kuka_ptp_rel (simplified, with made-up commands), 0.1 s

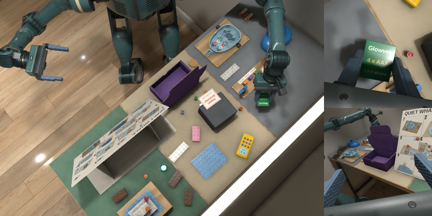R joints -2 54 32 111 -41 84 -52, 352 -298 255, 20 98 -10, 98 -20 -2, 110. L joints 70 74 -66 86 -97 72 3, 529 476 88, 39 -6 -92, -13 -99 1, 45. Torso joints 288. Base. Camera 840 85 1190, -28 -3 -96, 10 99 -5

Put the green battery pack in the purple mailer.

L: PTP_REL {A1 0.86, A2 0.84, A3 0.87, A4 1.35, A5 1.76, A6 2.14, A7 0.48}
L: GRIP(35.4)
